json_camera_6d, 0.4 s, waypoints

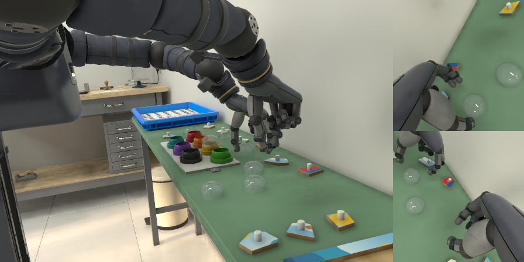R 137 20 601, 8 97 22, 74 -20 65, 12, tips 15 28 124, 15 66 125, 7 44 74, -10 41 66, -21 39 60. L 142 40 809, 8 97 22, -94 0 35, 64, tips 15 -7 125, 24 -86 125, 7 -86 126, -10 -40 66, -22 -39 60. Base. Camera 301, -8 -97 -22
{"right": {"position": [0.137, 0.020, 0.601], "rotation": [-0.672, -0.111, 0.732, 0.736, -0.203, 0.645], "gripper": 0.012, "thumb": [0.015, 0.028, 0.124], "index": [0.015, 0.066, 0.125], "middle": [0.007, 0.044, 0.074], "ring": [-0.010, 0.041, 0.066], "little": [-0.021, 0.039, 0.060]}, "left": {"position": [0.142, 0.040, 0.809], "rotation": [-0.339, 0.234, -0.911, -0.938, -0.004, 0.348], "gripper": 0.064, "thumb": [0.015, -0.007, 0.125], "index": [0.024, -0.086, 0.125], "middle": [0.007, -0.086, 0.126], "ring": [-0.010, -0.040, 0.066], "little": [-0.022, -0.039, 0.060]}, "base": [0.000, 0.000, 0.000]}

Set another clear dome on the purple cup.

{"right": {"position": [0.136, 0.020, 0.602], "rotation": [-0.672, -0.111, 0.732, 0.736, -0.203, 0.645], "gripper": 0.013, "thumb": [0.015, 0.028, 0.125], "index": [0.015, 0.066, 0.125], "middle": [0.007, 0.044, 0.074], "ring": [-0.010, 0.041, 0.067], "little": [-0.021, 0.039, 0.060]}, "left": {"position": [0.145, 0.091, 0.821], "rotation": [-0.339, 0.234, -0.911, -0.938, -0.004, 0.347], "gripper": 0.064, "thumb": [0.015, -0.007, 0.125], "index": [0.024, -0.086, 0.125], "middle": [0.007, -0.087, 0.126], "ring": [-0.010, -0.041, 0.066], "little": [-0.021, -0.039, 0.060]}, "base": [0.000, 0.000, 0.000]}
